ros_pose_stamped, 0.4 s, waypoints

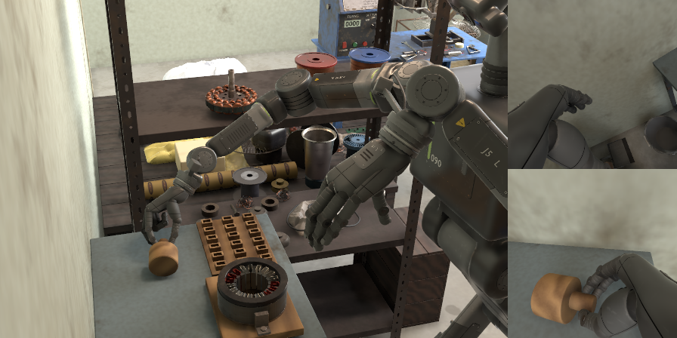R 594 -342 39, 14 60 -79, 97 -23 0, 19, tips 16 28 124, 24 62 125, 6 62 126, -10 43 56, -22 42 51. L 424 238 431, 0 0 -100, -100 0 0, 96, tips 15 12 123, 21 -106 124, 4 -106 125, -13 -107 122, -28 -104 102. Camera 806 901 964, -29 -81 -50, -94 34 0
right_pose: {position: {x: 0.5938, y: -0.3425, z: 0.0395}, orientation: {x: -0.743, y: -0.585, z: -0.256, w: 0.202}}
right_gripper: {position: 0.0193}
right_thumb: {thumb_x: 0.0155, thumb_y: 0.0278, thumb_z: 0.1240}
right_index: {index_x: 0.0237, index_y: 0.0620, index_z: 0.1255}
right_middle: {middle_x: 0.0063, middle_y: 0.0623, middle_z: 0.1257}
right_ring: {ring_x: -0.0100, ring_y: 0.0428, ring_z: 0.0559}
right_little: {little_x: -0.0219, little_y: 0.0420, little_z: 0.0509}
left_pose: {position: {x: 0.4240, y: 0.2379, z: 0.4314}, orientation: {x: -0.707, y: 0.707, z: 0.001, w: 0.000}}
left_gripper: {position: 0.0960}
left_thumb: {thumb_x: 0.0151, thumb_y: 0.0120, thumb_z: 0.1231}
left_index: {index_x: 0.0211, index_y: -0.1057, index_z: 0.1242}
left_middle: {middle_x: 0.0040, middle_y: -0.1062, middle_z: 0.1253}
left_ring: {ring_x: -0.0125, ring_y: -0.1069, ring_z: 0.1216}
left_little: {little_x: -0.0281, little_y: -0.1044, little_z: 0.1022}

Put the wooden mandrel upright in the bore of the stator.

right_pose: {position: {x: 0.5971, y: -0.3233, z: 0.0598}, orientation: {x: -0.772, y: -0.612, z: -0.133, w: 0.108}}
right_gripper: {position: 0.0049}
right_thumb: {thumb_x: 0.0165, thumb_y: 0.0448, thumb_z: 0.1190}
right_index: {index_x: 0.0226, index_y: 0.0533, index_z: 0.1225}
right_middle: {middle_x: 0.0060, middle_y: 0.0532, middle_z: 0.1216}
right_ring: {ring_x: -0.0101, ring_y: 0.0431, ring_z: 0.0558}
right_little: {little_x: -0.0215, little_y: 0.0420, little_z: 0.0508}
left_pose: {position: {x: 0.4240, y: 0.2382, z: 0.4314}, orientation: {x: -0.707, y: 0.707, z: 0.001, w: 0.001}}
